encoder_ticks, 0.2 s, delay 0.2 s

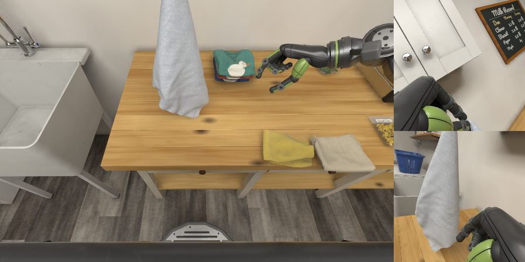R joints 65 65 -60 98 129 -53 -24, 486 -187 1092, -15 56 -82, 66 67 34, 22, tips 15 21 124, 15 72 125, 7 44 74, -10 40 66, -21 39 59. L joints 113 47 -80 103 83 -38 36, 548 55 1357, 42 -51 -75, -63 43 -65, 0, tips 15 -39 125, 16 -53 126, 7 -45 63, -10 -43 56, -22 -42 51. Torso joints 470. Base. Head 0 56. Camera 107 -1 1427, 55 0 -83, 0 -100 0
2791,2785,1363,3161,3511,1440,1776,22,15,21,124,15,72,125,7,44,74,-10,40,66,-21,39,59,3331,2587,1141,3219,2987,1615,2461,0,15,-39,125,16,-53,126,7,-45,63,-10,-43,56,-22,-42,51,470,0,0,2048,2047,2685

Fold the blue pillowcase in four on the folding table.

2791,2785,1363,3161,3511,1440,1776,22,15,20,124,15,72,125,7,43,74,-10,40,67,-21,39,59,3331,2587,1141,3219,2987,1615,2461,0,17,-61,117,20,-33,118,7,-44,63,-11,-43,56,-22,-42,51,470,0,0,2048,2048,2685
